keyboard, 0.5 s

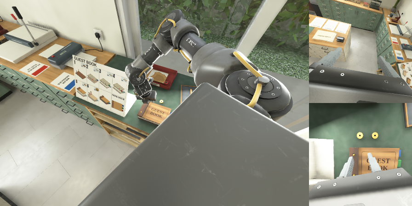R -36 658 462, 11 96 27, 99 -7 -15, 42. L -641 129 -236, -75 56 36, 44 0 90, 110. Base. Head -46 56. Camera 755, 0 83 56, 100 0 0

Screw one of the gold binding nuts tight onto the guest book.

R> d48 f5 w30 k9 q18 l1
